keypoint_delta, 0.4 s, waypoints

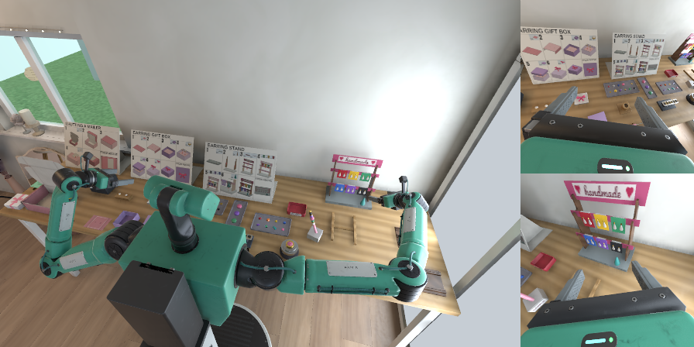R 553 887 863, -22 58 78, 96 -2 28, 90. L -606 728 842, 47 53 70, 83 0 -56, 110. Base. Camera 1096, -1 65 76, 100 2 0

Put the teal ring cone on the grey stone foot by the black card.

done
